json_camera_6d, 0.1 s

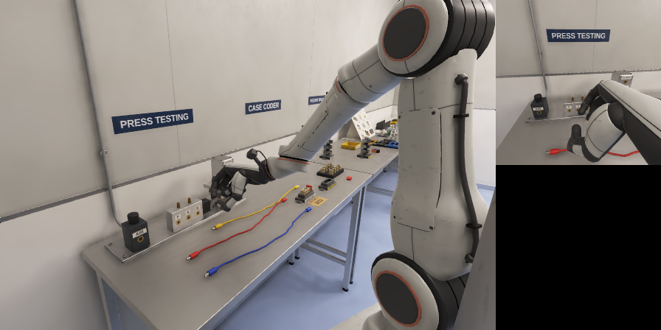R -104 120 825, -60 79 10, -45 -44 78, 13, tips 25 42 154, 25 91 156, 9 62 105, -14 57 94, -31 56 84. Base. Camera 529, -1 -95 -30
{"arm": {"position": [-0.104, 0.120, 0.825], "rotation": [-0.663, -0.427, -0.615, -0.445, -0.435, 0.783], "gripper": 0.013, "thumb": [0.025, 0.042, 0.154], "index": [0.025, 0.091, 0.156], "middle": [0.009, 0.062, 0.105], "ring": [-0.014, 0.057, 0.094], "little": [-0.031, 0.056, 0.084]}, "base": [0.000, 0.000, 0.000]}

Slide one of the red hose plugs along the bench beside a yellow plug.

{"arm": {"position": [-0.116, 0.164, 0.838], "rotation": [-0.644, -0.370, -0.669, -0.568, -0.355, 0.743], "gripper": 0.013, "thumb": [0.025, 0.042, 0.154], "index": [0.025, 0.092, 0.156], "middle": [0.009, 0.062, 0.106], "ring": [-0.014, 0.057, 0.094], "little": [-0.030, 0.056, 0.084]}, "base": [0.000, 0.000, 0.000]}
